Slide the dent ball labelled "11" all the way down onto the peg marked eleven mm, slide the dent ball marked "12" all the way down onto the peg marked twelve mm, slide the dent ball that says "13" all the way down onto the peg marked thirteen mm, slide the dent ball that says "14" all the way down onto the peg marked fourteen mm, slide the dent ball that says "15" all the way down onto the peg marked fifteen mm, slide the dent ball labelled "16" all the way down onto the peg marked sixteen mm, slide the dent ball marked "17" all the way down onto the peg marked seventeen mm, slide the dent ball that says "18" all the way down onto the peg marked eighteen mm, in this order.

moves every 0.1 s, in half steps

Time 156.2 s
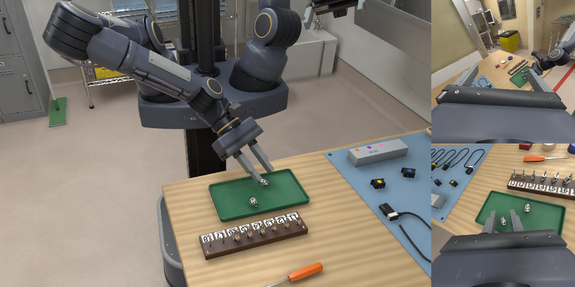C536 R523646413559561447427511432029e427564429 L563573465469520407413534536110e534530574

R504508511478476505500
R502504505483482503500
R500502504490490502500
R499500502496496500500
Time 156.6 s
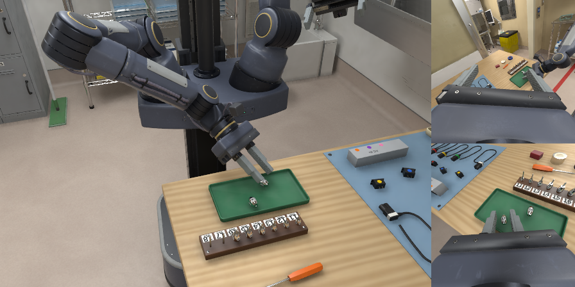C536 R523647415564556447437500423029e426568428 L563573465469520407413534536110e534530574

hold
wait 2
R499500502
hold
R499508502
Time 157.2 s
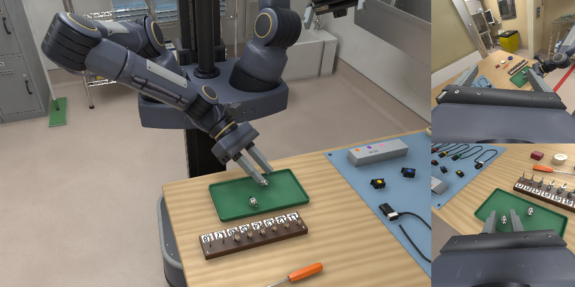C536 R524647415565555447437500422029e425568428 L563573465469520407413534536110e534530574

R499516502
R499520502
R499516502
R498512499
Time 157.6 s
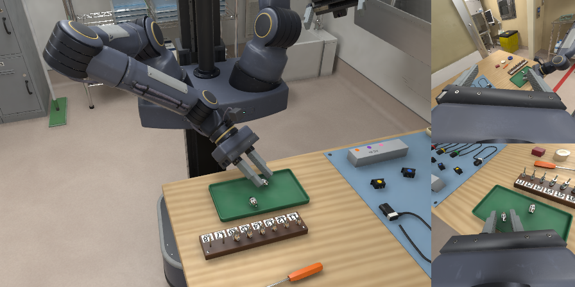C536 R524651415565555447437500422029e426572426 L563573465469520407413534536110e534530574

R498510499
R499506502
hold
hold
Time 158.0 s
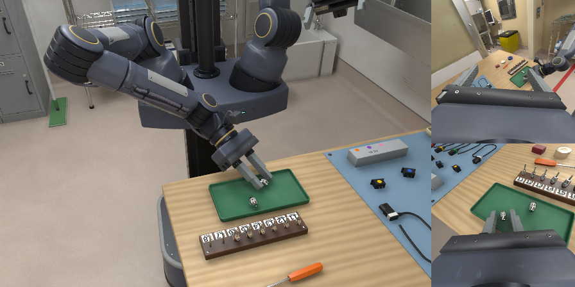C536 R523652415565555447437500422029e426574426 L563573465469520407413534536110e534530574

R500498500500500500483
hold
hold
R499498502
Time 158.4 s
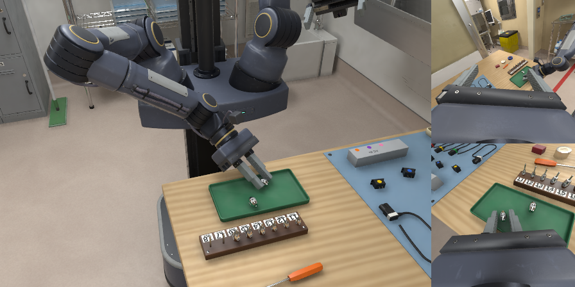C536 R524652414565555447437500422018e426574426 L563573465469520407413534536110e534530574

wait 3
R499498502500500500495
hold
hold
R499494502505504498500
R499486502511508496500
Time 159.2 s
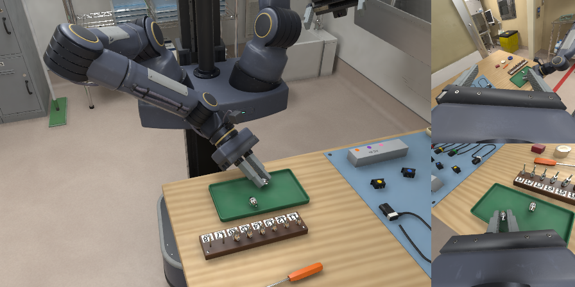C536 R523652414564556448436502424016e426573426 L563573465469520407413534536110e534530574

R498478499518516495500
R498472499524522496500
R498470499529526496500
R496472498529526494500
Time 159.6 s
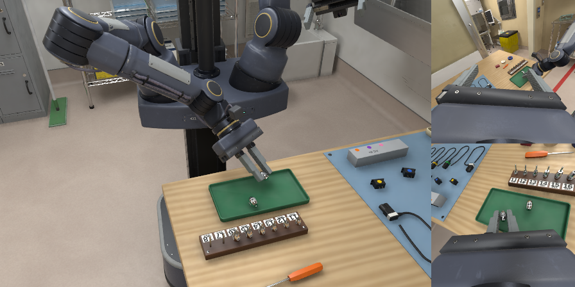C536 R523646414558563449425517437016e427566428 L563573465469520407413534536110e534530574

R495474493529526494500
R493476488529526496500
R488476483529526496500
R487478480528526493500
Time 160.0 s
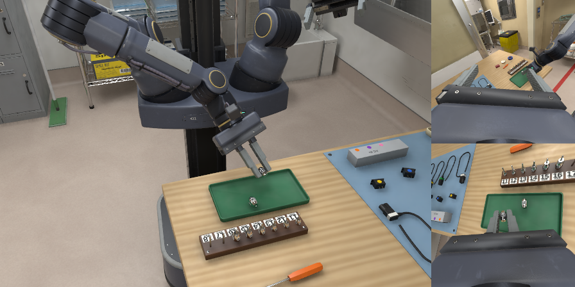C536 R521642411551572452416531457016e427557432 L563573465469520407413534536110e534530574

R485482477528526493500
R484484474529526494500
R483486472529524496500
R482488469529526496500
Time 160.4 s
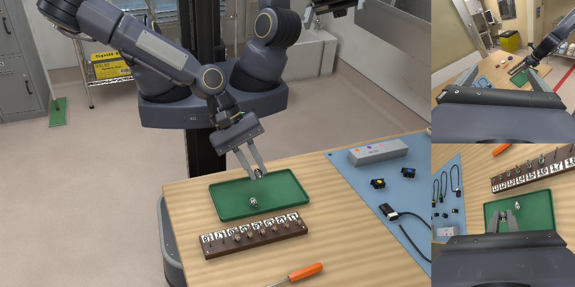C536 R518639405546579459411541480016e425552436 L563573465469520407413534536110e534530574

R480490468529526494500e483504503
R479492465529526494500
R477496464529526494500
R477496464528526493500
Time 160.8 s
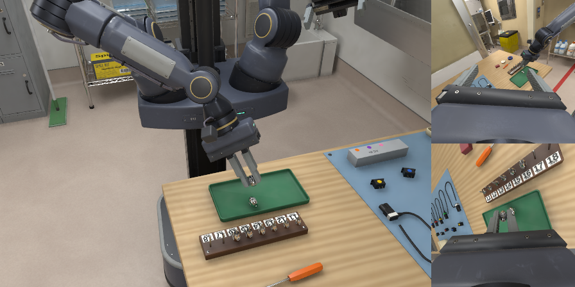C536 R514638398543585468412547507016e421553436 L563573465469520407413534536110e534531574

R478498463529526494500
R478500463529526494500
R476500462529526496500
R478500463527526495500
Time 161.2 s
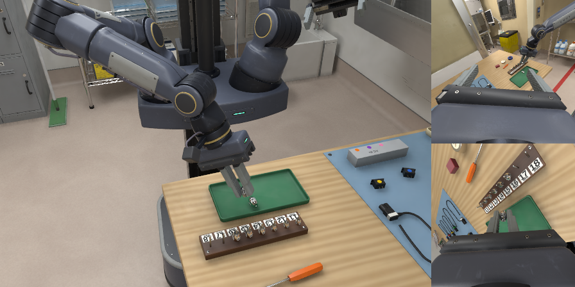C536 R509638390541589478417546533016e418560434 L563573465469520407413534536110e534530574

R478500463528526493500
R479500465528524493500
R477502464529524496500
R479502465529526496500
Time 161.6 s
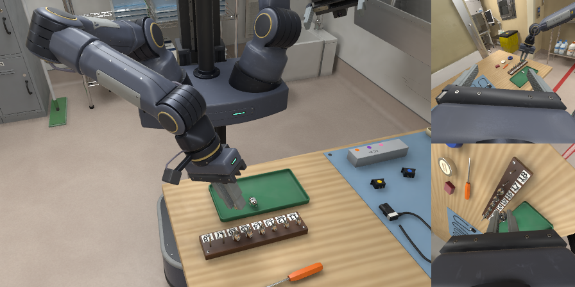C536 R505638382542590490427540556016e417566431 L563573465469520407413534536110e534530574

R482502469529526494500
R481502471529526494500
R482504473527526495500
R485504475527526495500
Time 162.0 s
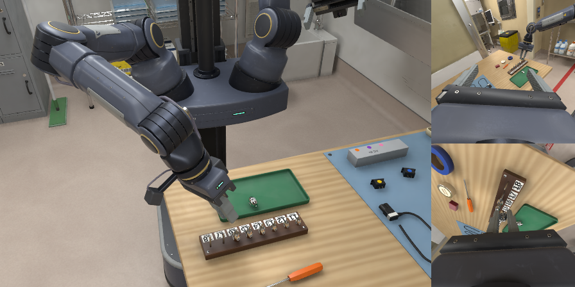C536 R501639376544590500441529575016e418572428 L563573465469520407413534536110e534531574

R486504478529526496500
R487504480529526494500
R490504484529526494500
R493504488527526495500
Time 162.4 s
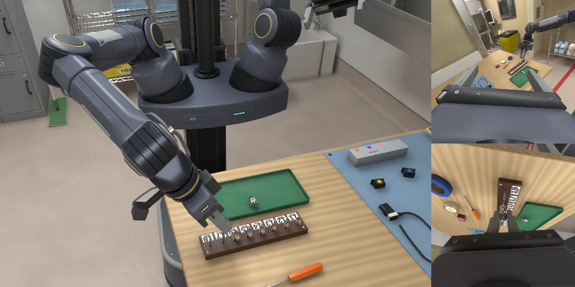C536 R498640371549587510458513590016e420578426 L563573465469520407413534536110e534531574

R496504494524524496500
R496502498522520495500
R497500501517514497500
R497498501512508499500
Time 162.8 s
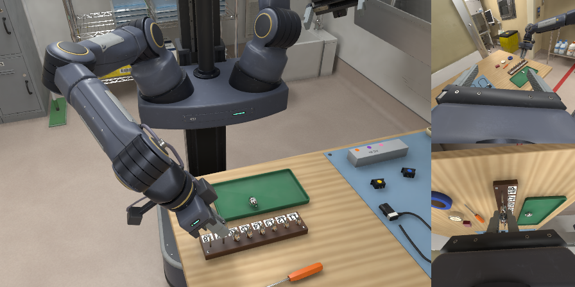C536 R498641371553583516470501595016e422581425 L563573465469520407413534536110e534531574

R500498500505504498500
hold
hold
hold
R498502504499502502500
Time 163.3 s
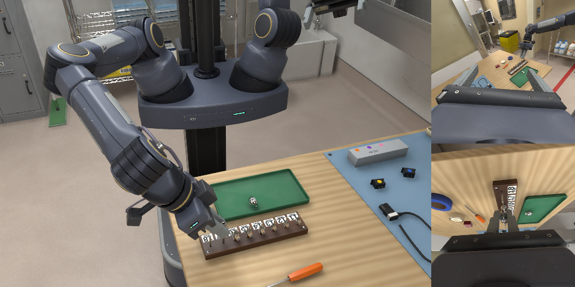C536 R498641370554583517471500596016e422582424 L563573465469520407413534536110e534531574

R498504504
R498506504
R499508502
R499508502
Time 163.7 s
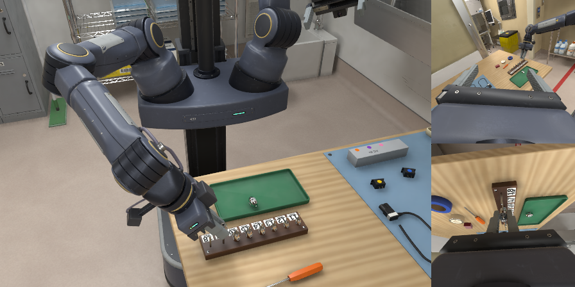C536 R498643371553583516472500596016e421582425 L563573465469520407413534536110e534531574

R499506502
R499504502
hold
hold
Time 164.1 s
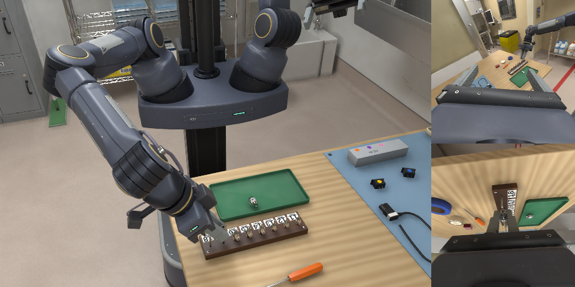C536 R498644371553583516472500596016e421583424 L563573465469520407413534536110e534531574

hold
R499506502499500502500
R499516502497500505500
R499524502496500509500
R499524502497500512500
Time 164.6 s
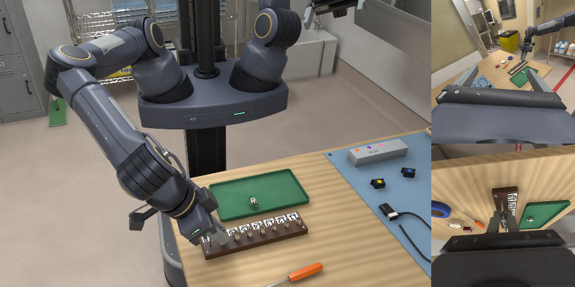C536 R498647371550585515472500596016e422583424 L563573465469520407413534536110e534531574

R497520501497500510500
R499516502496500507500
R499508502498500504500
hold
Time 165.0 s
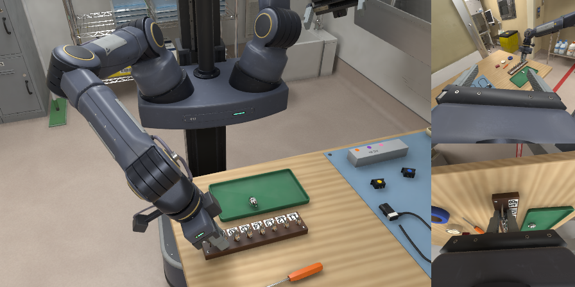C536 R498650371546588513472500596016e424583424 L563573465469520407413534536110e534531574

R499500502
hold
R499500502500500500514
hold
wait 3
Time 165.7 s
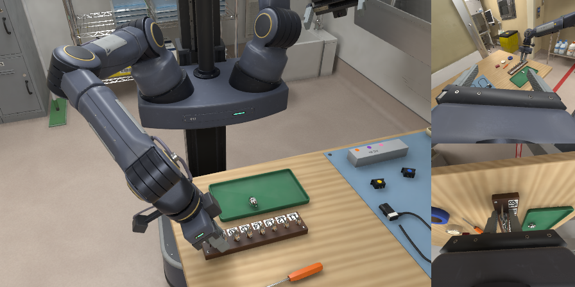C536 R497651371546588514472500596030e424583424 L563573465469520407413534536110e534531574

hold
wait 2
R499490502495496502500
R499482502489490504500
R499470502481484506500
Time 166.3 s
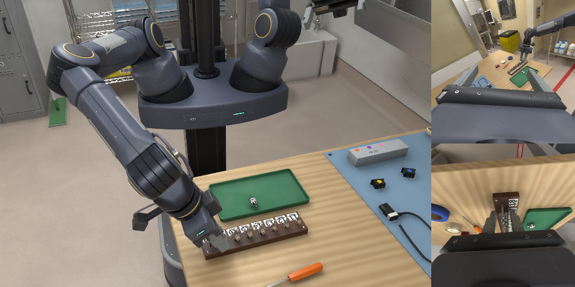C536 R497649371544589512469503595030e424581424 L563573465469520407413534536110e534531574

R500466500477480511500
R500464500472476511500
R501468503472476511500
R502474505472474511500
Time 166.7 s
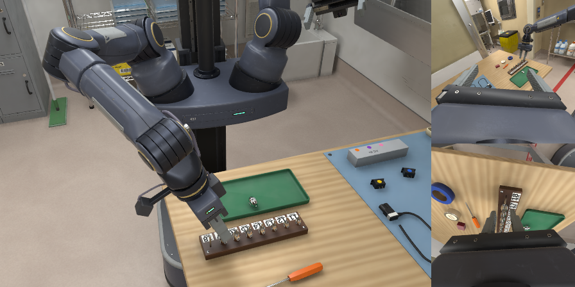C536 R497642371536593502453516587030e424573426 L563573465469520407413534536110e534531574

R505478507471474513500
R505484512471476513500
R508488515472476511500
R511492519472476511500
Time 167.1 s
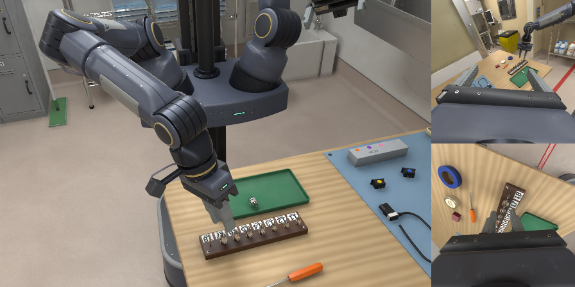C536 R499639372529595489437528573030e424566429 L563573465469520407413534536110e534531574

R512496521474476512500
R513498524474474512500
R514498527472474511500
R515496528472476511500
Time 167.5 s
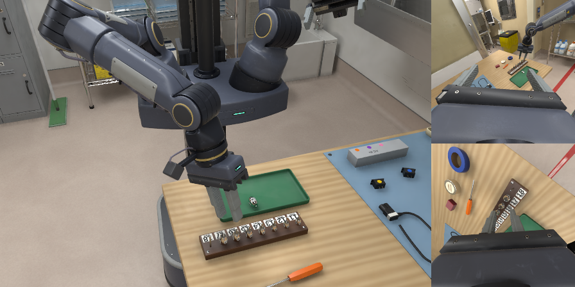C536 R502639377524594475423534554030e425559432 L563573465469520407413534536110e534531574

R516496530472476511500
R516496530472476511500
R518498531472476511500
R518498531471474513500e521476512
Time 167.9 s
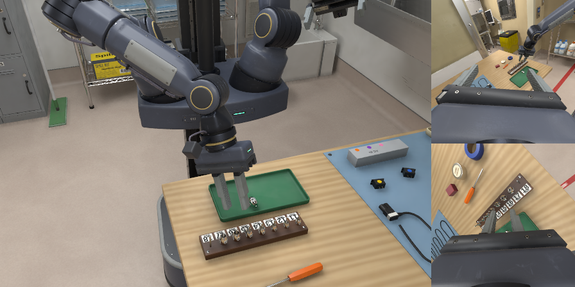C536 R505638383522589461412535532030e428553435 L563573465469520407413534536110e534530574

R518500531471476513500
R517504533472476511500
R518508531474476512500
R515510529474476512500
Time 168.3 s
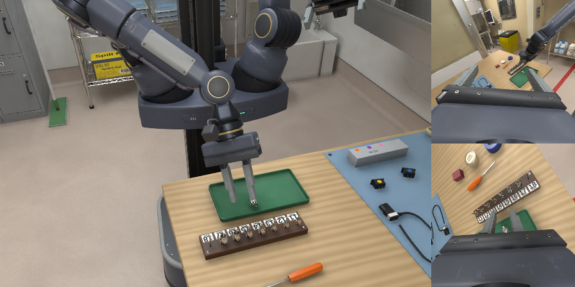C536 R509639389522582448405531510030e433549437 L563573465469520407413534536110e534530574

R515512528472476511500
R515512528472474511500
R515514528471474513500
R511516523471476513500
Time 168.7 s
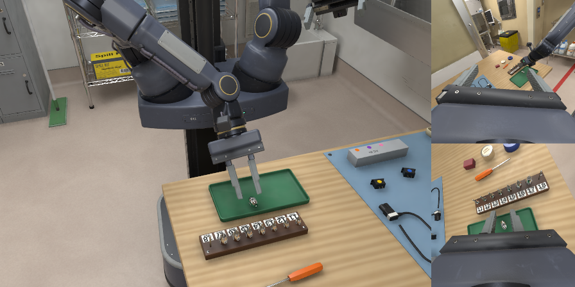C536 R513642394526573437403523487030e438549437 L563573465469520407413534536110e534531574

R512516521472476511500
R510514516472476511500
R506514514472476511500
R505510512475478510500
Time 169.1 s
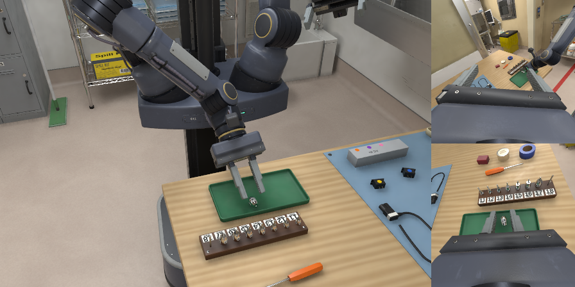C536 R515646397532562428406510467030e442553434 L563573465469520407413534536110e534531574

R503508508478480509500
R502504505484486506500
R499502502491492505500
R500500500496496503500
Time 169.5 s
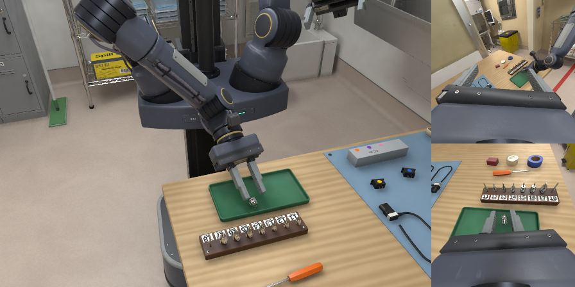C536 R516647398537555425410500456030e443556432 L563573465469520407413534536110e534531574

hold
hold
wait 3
R497500501
R496500500
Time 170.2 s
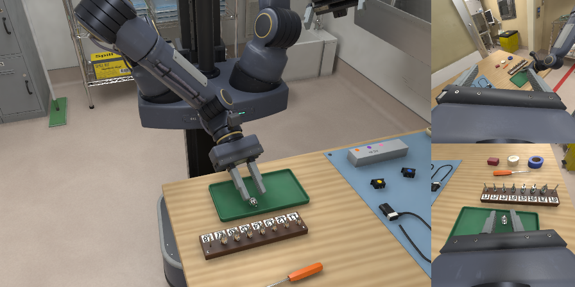C536 R516647398537555425410500456030e443556432 L563573465469520407413534536110e534531574

hold
hold
hold
R501506503
R500514504
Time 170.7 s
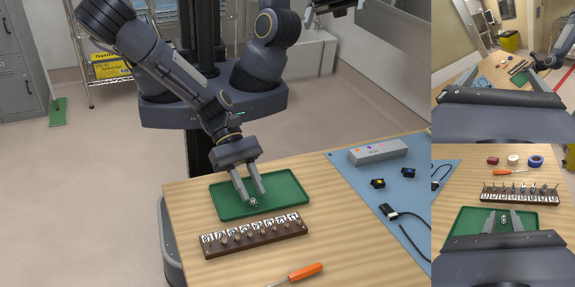C536 R516648398537555425410500456030e443557432 L563573465469520407413534536110e534530574

R498518504
R499516502
R499514502
R499510502
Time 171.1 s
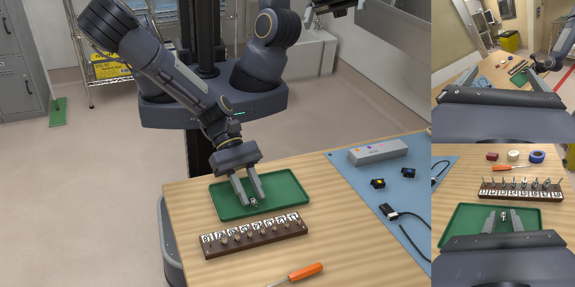C536 R516652398537555425410500456030e444560430 L563573465469520407413534536110e534531574

hold
hold
hold
R499500502501502498483
hold
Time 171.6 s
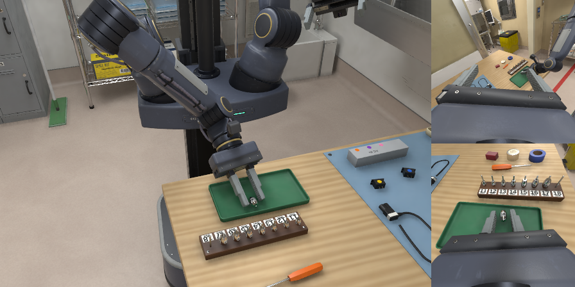C536 R516652398537555425410500456030e444561429 L563573465469520407413534536110e534531574

R499498502500500500500
hold
hold
hold
R500498500498500499495
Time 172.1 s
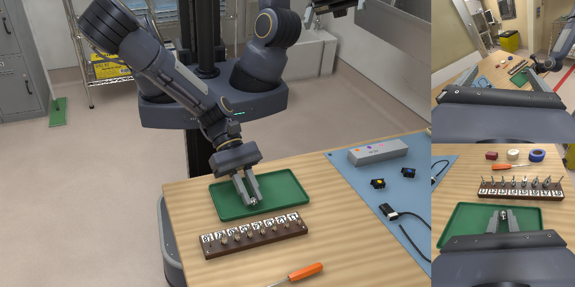C536 R516652398537555425410500456017e444561429 L563573465469520407413534536110e534531574

hold
R497500501500500500500
hold
hold
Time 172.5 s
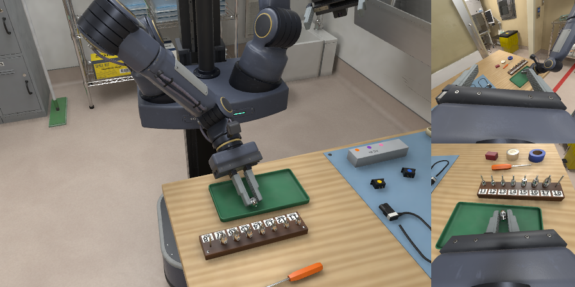C536 R515652398537555425410500456017e444561429 L563573465469520407413534536110e534531574

R499492502505504498500
R499484502511510496500
R499472502518516491500
R499468502523520489500
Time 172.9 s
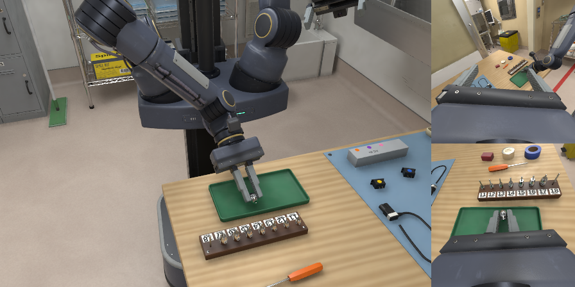C536 R515649398533560428407508464017e443557431 L563573465469520407413534536110e534531574

R496468498529522487500
R495468496529524487500
R491470491529524487500
R489474490529524487500
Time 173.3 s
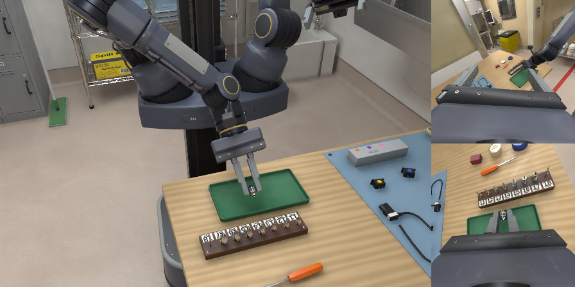C536 R514643397528572436404522483017e439550436 L563573465469520407413534536110e534531574

R486478487529524487500
R485480481529524487500
R483482480530522488500
R480482477530524488500
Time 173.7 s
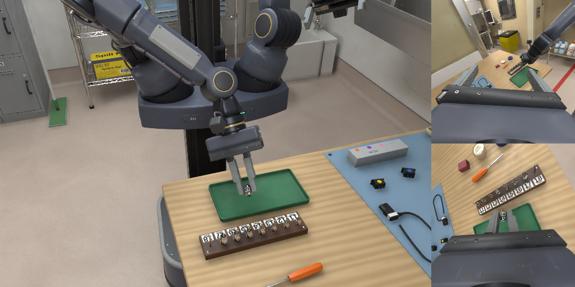C536 R511639393525582448405532505017e435547439 L563573465469520407413534536110e534531574

R478486476528524489500
R477490473529524487500
R477494473529524487500
R474496472530524488500
